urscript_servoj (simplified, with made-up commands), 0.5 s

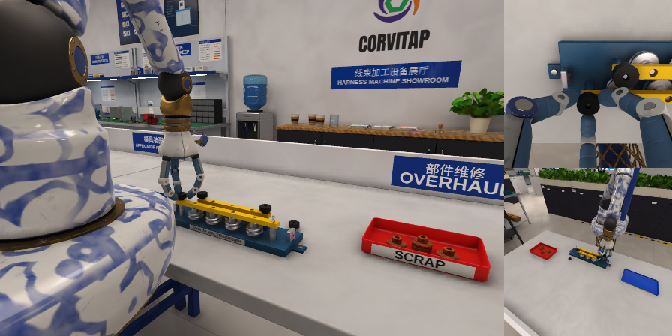R joints -40 32 -22 124 25 27 119, 406 138 893, 0 0 -100, -50 -86 0, 26, tips 0 -21 146, 18 11 146, -18 10 146. Torso joints 589. Base. Camera -94 -362 1111, 84 50 -22, 52 -86 0
servoj([-0.7034, 0.5606, -0.3759, 2.1720, 0.4406, 0.4798, 2.0836])
rq_move(208)
set_thumb([0.000, -0.021, 0.146])
set_index([0.018, 0.011, 0.146])
set_middle([-0.018, 0.010, 0.146])
set_torso([0.589])
set_base([0.000, 0.000, 0.0000])

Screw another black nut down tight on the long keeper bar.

servoj([-0.4434, 0.5299, -0.0711, 2.1721, 0.0800, 0.4411, 1.2500])
rq_move(201)
set_thumb([0.000, -0.023, 0.147])
set_index([0.019, 0.012, 0.147])
set_middle([-0.020, 0.012, 0.146])
set_base([0.000, 0.000, -0.0003])
